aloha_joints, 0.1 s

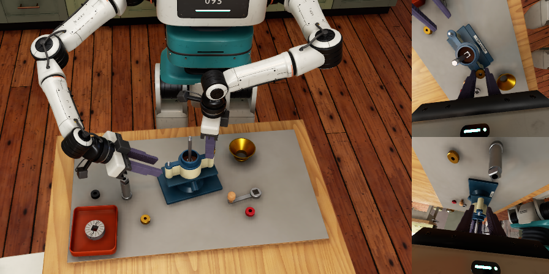R joints 67 48 -79 72 -53 77 -95, 476 -172 140, -22 72 -66, -96 -30 0, 36. L joints 93 10 -103 92 -87 77 -19, 425 -10 150, 0 0 -100, -98 17 0, 26. Torso joints 386. Base. Camera 1342 -95 1254, -66 5 -75, 4 100 3
[1.625, 0.179, -1.799, 1.603, -1.526, 1.349, -0.333, 0.20, 1.162, 0.832, -1.386, 1.251, -0.924, 1.351, -1.651, 0.28, 0.386, 0.000, 0.000, 0.000]

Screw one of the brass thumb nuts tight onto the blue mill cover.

[1.623, 0.181, -1.797, 1.594, -1.518, 1.355, -0.808, 0.01, 1.162, 0.831, -1.386, 1.249, -0.924, 1.351, -1.650, 0.28, 0.386, 0.000, 0.000, 0.000]
